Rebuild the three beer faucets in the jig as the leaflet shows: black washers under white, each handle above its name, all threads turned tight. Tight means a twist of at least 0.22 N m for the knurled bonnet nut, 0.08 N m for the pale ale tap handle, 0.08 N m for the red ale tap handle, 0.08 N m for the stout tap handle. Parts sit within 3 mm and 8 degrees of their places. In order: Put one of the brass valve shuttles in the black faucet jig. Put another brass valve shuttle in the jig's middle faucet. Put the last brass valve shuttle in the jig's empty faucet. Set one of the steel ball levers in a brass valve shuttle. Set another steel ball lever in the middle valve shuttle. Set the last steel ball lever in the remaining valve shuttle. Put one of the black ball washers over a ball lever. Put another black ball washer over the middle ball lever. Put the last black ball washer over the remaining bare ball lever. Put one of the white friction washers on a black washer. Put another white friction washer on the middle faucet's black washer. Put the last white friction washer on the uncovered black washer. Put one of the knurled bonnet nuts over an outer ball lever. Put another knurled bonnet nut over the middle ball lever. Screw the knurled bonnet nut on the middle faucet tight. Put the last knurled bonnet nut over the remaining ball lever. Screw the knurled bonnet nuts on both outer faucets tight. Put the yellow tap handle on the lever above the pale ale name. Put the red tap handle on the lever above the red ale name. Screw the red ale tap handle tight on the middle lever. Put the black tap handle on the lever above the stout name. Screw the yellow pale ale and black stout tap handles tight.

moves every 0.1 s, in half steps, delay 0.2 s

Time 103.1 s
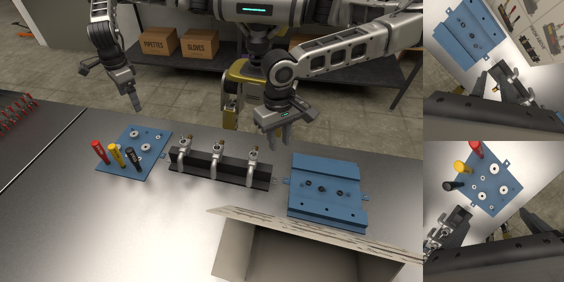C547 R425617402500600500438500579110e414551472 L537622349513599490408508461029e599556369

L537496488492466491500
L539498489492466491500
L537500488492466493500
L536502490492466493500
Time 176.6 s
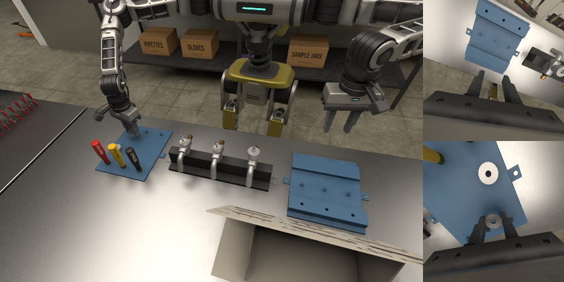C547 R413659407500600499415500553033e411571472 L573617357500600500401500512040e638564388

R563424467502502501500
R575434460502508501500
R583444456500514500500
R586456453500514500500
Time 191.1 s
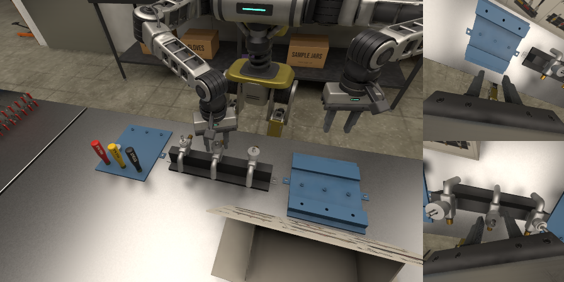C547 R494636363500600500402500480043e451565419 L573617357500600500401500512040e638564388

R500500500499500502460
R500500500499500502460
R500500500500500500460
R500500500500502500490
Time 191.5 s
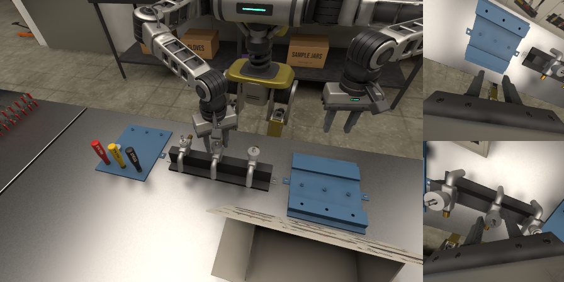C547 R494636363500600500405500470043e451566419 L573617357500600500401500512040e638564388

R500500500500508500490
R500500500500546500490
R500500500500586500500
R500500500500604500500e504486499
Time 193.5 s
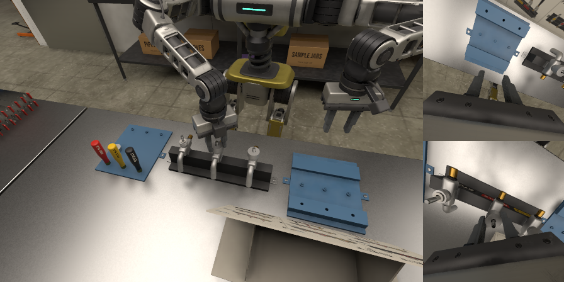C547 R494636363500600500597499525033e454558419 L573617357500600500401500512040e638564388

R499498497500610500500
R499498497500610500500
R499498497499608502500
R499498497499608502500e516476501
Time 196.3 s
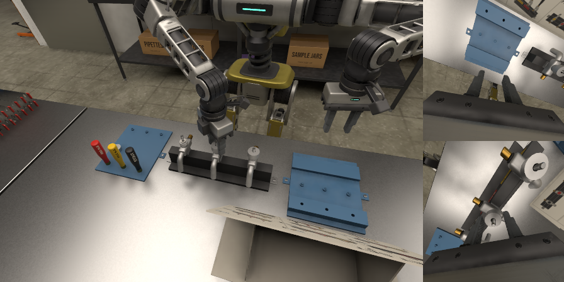C547 R494636363500600500560500420043e457553419 L573617357500600500401500512040e638564388

R500500500500392500500
R500500500500392500500
R500502500500392500500
R500502500500390500500
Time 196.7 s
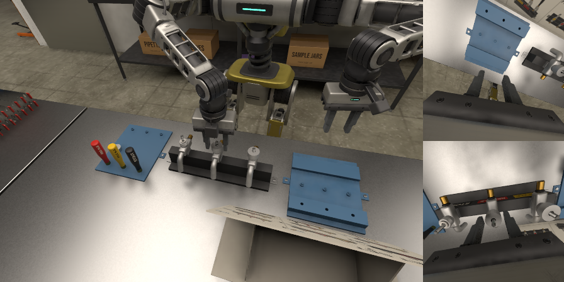C547 R494636363500600500599500489043e455556419 L573617357500600500401500512040e638564388

R500500500500390500500
R500500500500392500500
R500500500500392500500
R500500500500392500500e498506499
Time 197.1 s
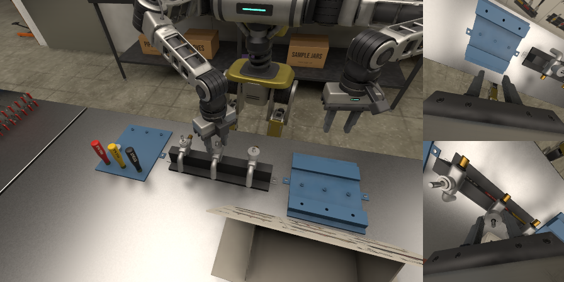C547 R494636363500600500576500565043e453559419 L573617357500600500401500512040e638564388

R500500500500392500500
R500500500500390500500
R500500500500390500500
R500500500500392500500
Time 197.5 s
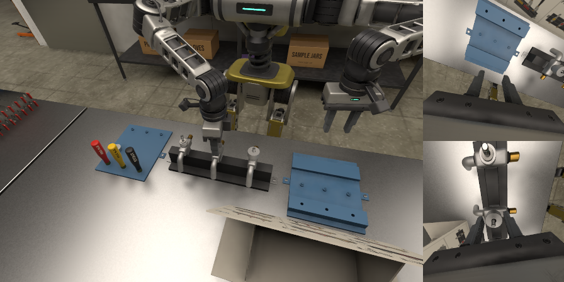C547 R494636363500600500505500600043e453561419 L573617357500600500401500512040e638564388

R500500500500392500500
R500500500500392500500
R500500500500392500500
R500500500500390500500e500502500
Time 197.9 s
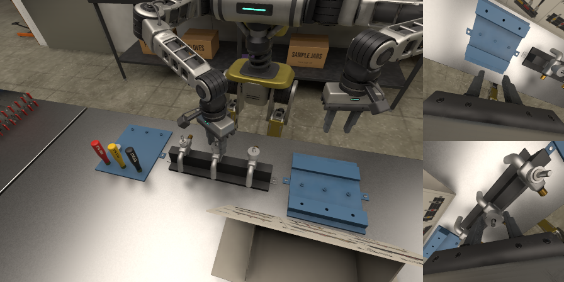C547 R494636363500600500438500579043e452564419 L573617357500600500401500512040e638564388

R500500500500390500500
R500500500500398500500
R500500500499438502500
R500500500499478502500
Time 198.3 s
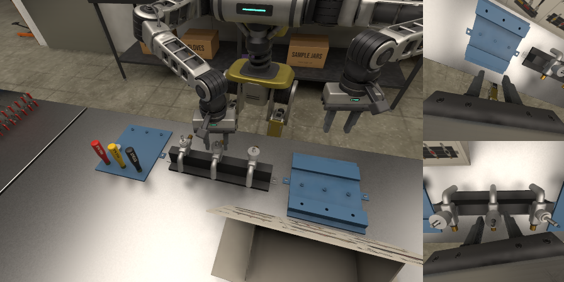C547 R494636363500600500400500498043e451565419 L573617357500600500401500512040e638565388

hold
R500500500500500500460
R500500500500500500460
R500500500500500500467
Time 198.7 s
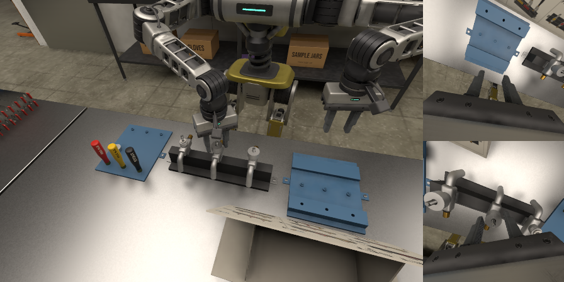C547 R494636363500600500404499470043e451566419 L573617357500600500401500512040e638565388

hold
R500500500500508500500
R500500500500546500500
R500500500501586498500
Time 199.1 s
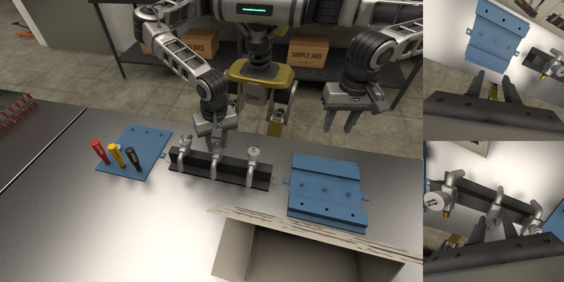C547 R494636363500600500404499471033e451565419 L573617357500600500401500512040e638565388

R500500500501606498500
R500500500500610500500e502490501
R500500500500610500500
R500500500500608500500
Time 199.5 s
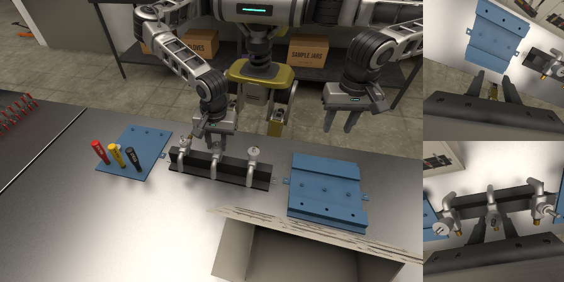C547 R494636363500600500406500533033e451565419 L573617357500600500401500512040e638565388

R500500500500608500500
R500500500500608500500e504486499
R500500500500610500500
R500500500500610500500
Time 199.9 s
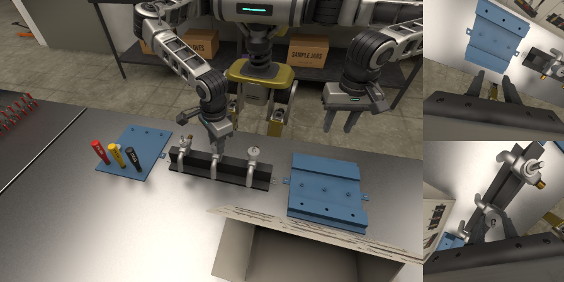C547 R494636363500600500460500592033e452563419 L573617357500600500401500512040e638564388

R500500500500608500500
R500500500500608500500
R500498500500610500500
R500498500500610500500e506484500
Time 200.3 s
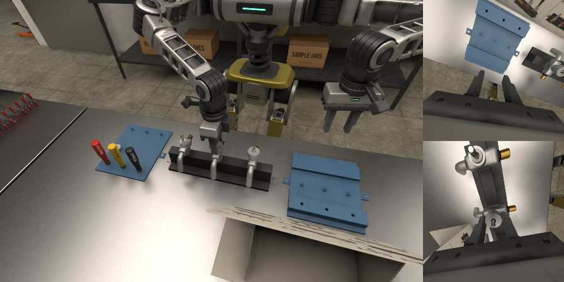C547 R494636363500600500539500592033e453561419 L573617357500600500401500512040e638564388

R501498498500610500500
R501498498500608500500
R501498498500608500500
R501498498500610500500
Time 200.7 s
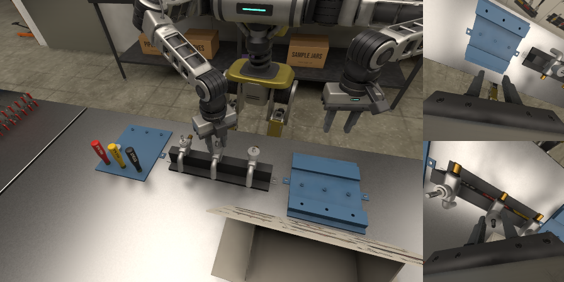C547 R494636363500600500594500534033e454558419 L573617357500600500401500512040e638565388

R501498498500610500500
R499498497499608502500e513480500
R499498497499608502500
R498498499500610500500
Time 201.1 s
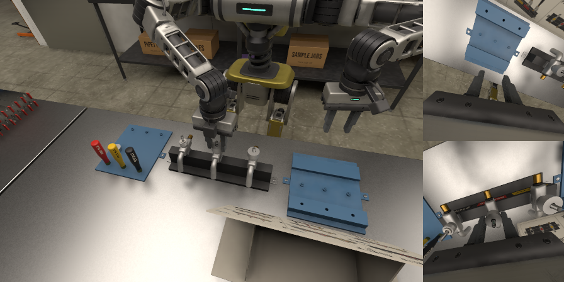C547 R494636363501600500589500455033e455556419 L573617357500600500401500512040e638564388

R498498499500610500500
R498498499500610500500
R498498499499608502500
R498498499500608500500
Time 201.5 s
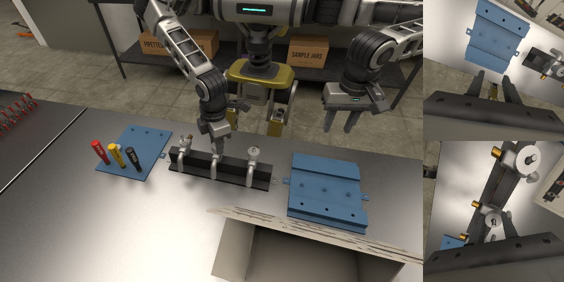C547 R494636363501600500528500404033e457552419 L573617357500600500401500512040e638565388

R498498499500610500500e521478498
R498498499500602500500
R498498499500564500500
hold
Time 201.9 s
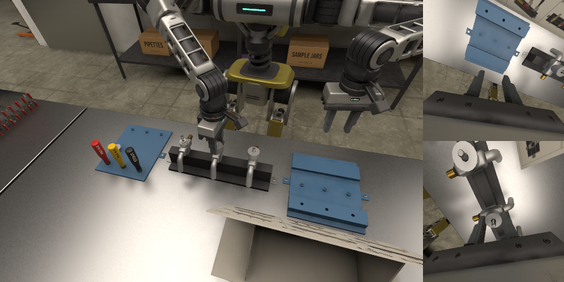C547 R494636363500600500450500414033e461548419 L573617357500600500401500512040e638564388

hold
R498498499500500500500
R498498499500500500510
hold
R500498500
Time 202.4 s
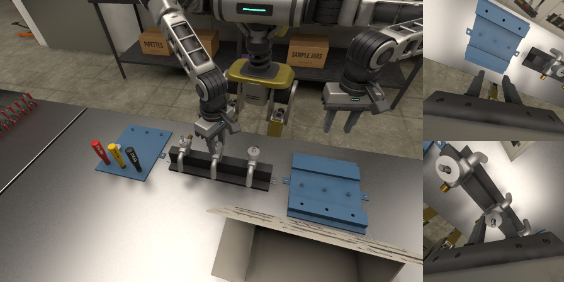C547 R494636363500600500434500425033e462547419 L573617357500600500401500512040e638564388

hold
R502500501502492501500
R502500501502456501500
R500502500500418500500
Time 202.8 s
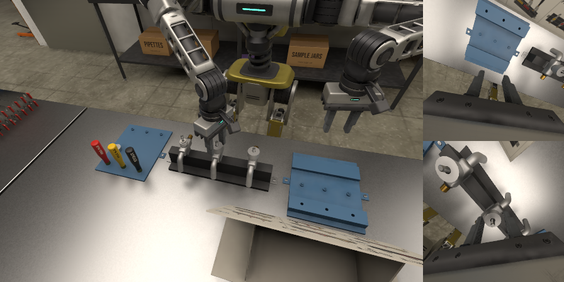C547 R494636363500600500434500425043e462546419 L573617357500600500401500512040e638564388

R498502499498400499500
R499502502500396500500
R500500500500396500500
R500500500500398500500
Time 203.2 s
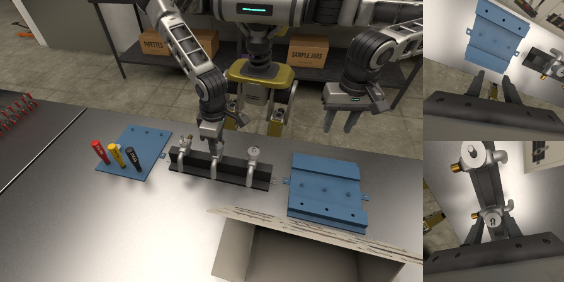C547 R494636363500600500479500402043e460549419 L573617357500600500401500512040e638564388

R500500500500398500500
R500500500500396500500
R500500500498396499500
R500500500500396500500
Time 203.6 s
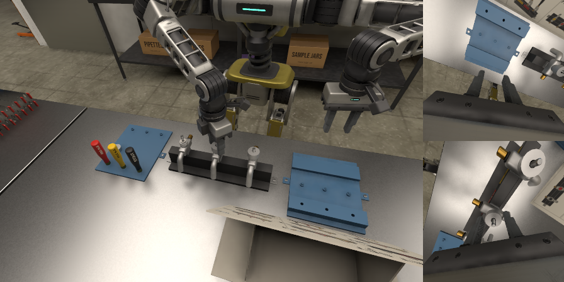C547 R494636363500600500554500416043e457553419 L573617357500600500401500512040e638564388

R500500500500396500500
R500500500500396500500e496506501
R500500500500396500500
R500500500500396500500
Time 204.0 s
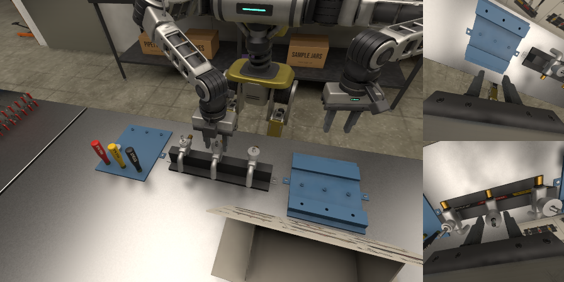C547 R494636363500600500598500478043e455557419 L573617357500600500401500512040e638564388

R500500500500398500500
R500500500500398500500
R502500501500396500500
R500500500500396500500
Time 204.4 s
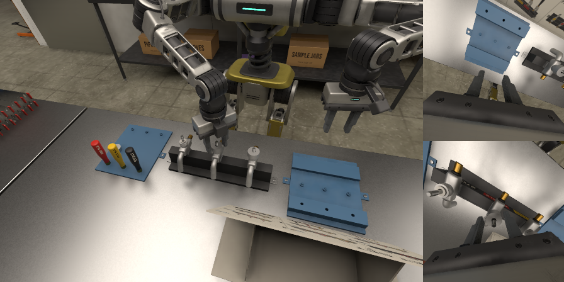C547 R494636363500600500585500553043e454559419 L573617357500600500401500512040e638564388

R500500500500396500500
R498500499500396500500
R500500500500396500500
R500502500500396500500e497504501
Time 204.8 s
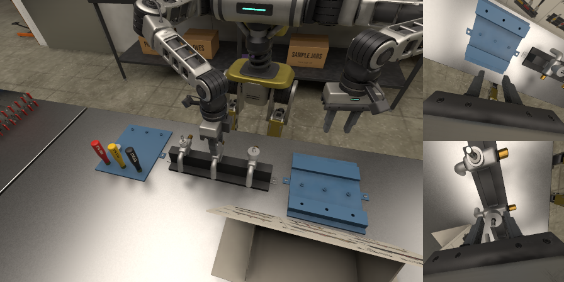C547 R494636363500600500532500595043e453561419 L573617357500600500401500512040e638564388

R502500501500396500500
R500500500500396500500
R500500500500398500500
R500500500500398500500
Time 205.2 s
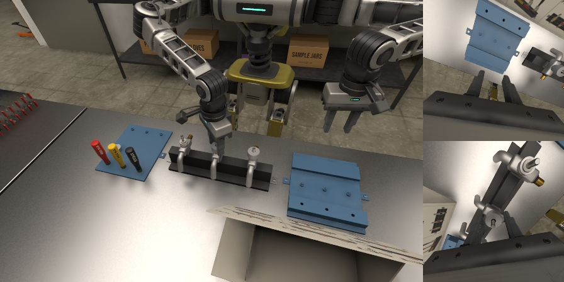C547 R494636363500600500448500585043e452563419 L573617357500600500401500512040e638564388

R500500500502396501500
R500500500502402501500
R500500500500440500500
R500500500500480500500
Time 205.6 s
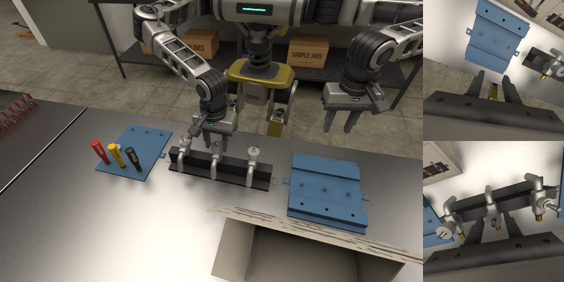C547 R494636363500600500403500524043e451565419 L573617357500600500401500512040e638564388

R500500500500496500500
R500500500500500500460
R500500500500500500460
R500500500500500500467
